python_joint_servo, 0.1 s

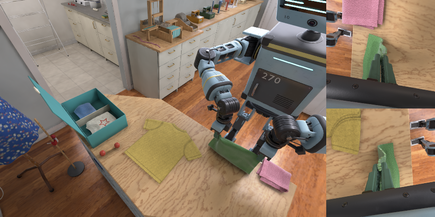R joints 102 22 -102 84 92 -78 -29, 505 -101 130, -1 0 -100, -100 -1 1, 6. L joints 95 24 -86 85 84 -91 -30, 507 109 166, -1 0 -100, 100 0 -1, 5. Torso joints 503. Base. Camera 1064 49 818, -51 -50 -70, -70 72 0
right.servo_j([1.772, 0.389, -1.783, 1.466, 1.604, -1.367, -0.504])
right.gripper.move(0.006)
left.servo_j([1.652, 0.424, -1.496, 1.486, 1.469, -1.593, -0.516])
left.gripper.move(0.005)
torso.move(0.503)
base.move(0.000, 0.000, 0.000)

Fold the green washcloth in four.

right.servo_j([1.744, 0.361, -1.784, 1.388, 1.594, -1.354, -0.548])
right.gripper.move(0.005)
left.servo_j([1.635, 0.398, -1.503, 1.413, 1.450, -1.570, -0.559])
